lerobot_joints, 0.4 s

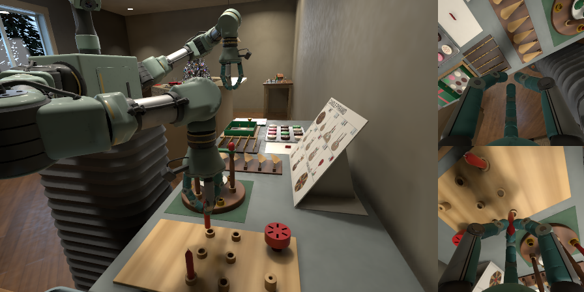R joints 83 48 -86 110 -131 110 86, 466 -239 101, 0 0 -100, -50 86 0, 8, tips 0 -13 145, 11 6 145, -10 5 146. L joints 126 55 -103 108 -108 124 -80, 423 295 322, 0 0 -100, -1 -100 0, 14, tips 0 15 147, 13 -8 147, -13 -8 147. Torso joints 385. Base. Camera 614 -660 401, -24 91 -33, 97 24 -4
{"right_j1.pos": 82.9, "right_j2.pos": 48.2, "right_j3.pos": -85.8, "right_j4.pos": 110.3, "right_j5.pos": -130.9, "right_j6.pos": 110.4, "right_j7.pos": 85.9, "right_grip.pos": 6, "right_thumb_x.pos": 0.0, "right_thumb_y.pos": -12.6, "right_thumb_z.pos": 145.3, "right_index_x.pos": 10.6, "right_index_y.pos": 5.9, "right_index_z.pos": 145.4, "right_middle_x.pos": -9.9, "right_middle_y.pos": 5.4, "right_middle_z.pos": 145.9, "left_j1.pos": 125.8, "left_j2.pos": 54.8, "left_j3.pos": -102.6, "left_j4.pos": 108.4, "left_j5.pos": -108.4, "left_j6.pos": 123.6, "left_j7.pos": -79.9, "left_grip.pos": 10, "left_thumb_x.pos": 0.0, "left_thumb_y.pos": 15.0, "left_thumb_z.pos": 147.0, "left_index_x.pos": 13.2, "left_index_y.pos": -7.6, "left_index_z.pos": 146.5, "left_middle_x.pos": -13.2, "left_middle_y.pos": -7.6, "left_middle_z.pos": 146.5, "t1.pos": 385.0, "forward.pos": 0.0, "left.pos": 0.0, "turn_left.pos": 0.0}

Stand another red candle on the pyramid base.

{"right_j1.pos": 83.9, "right_j2.pos": 34.5, "right_j3.pos": -84.3, "right_j4.pos": 109.0, "right_j5.pos": -132.0, "right_j6.pos": 114.5, "right_j7.pos": 96.4, "right_grip.pos": 0, "right_thumb_x.pos": 0.0, "right_thumb_y.pos": 1.3, "right_thumb_z.pos": 138.2, "right_index_x.pos": -6.5, "right_index_y.pos": -4.8, "right_index_z.pos": 133.5, "right_middle_x.pos": 8.8, "right_middle_y.pos": -4.7, "right_middle_z.pos": 133.1, "left_j1.pos": 125.9, "left_j2.pos": 54.9, "left_j3.pos": -102.5, "left_j4.pos": 108.5, "left_j5.pos": -108.3, "left_j6.pos": 123.6, "left_j7.pos": -79.8, "left_grip.pos": 10, "left_thumb_x.pos": 0.0, "left_thumb_y.pos": 14.8, "left_thumb_z.pos": 146.9, "left_index_x.pos": 12.9, "left_index_y.pos": -7.7, "left_index_z.pos": 146.4, "left_middle_x.pos": -12.9, "left_middle_y.pos": -7.7, "left_middle_z.pos": 146.4, "t1.pos": 385.0, "forward.pos": -0.1, "left.pos": 0.0, "turn_left.pos": 0.0}
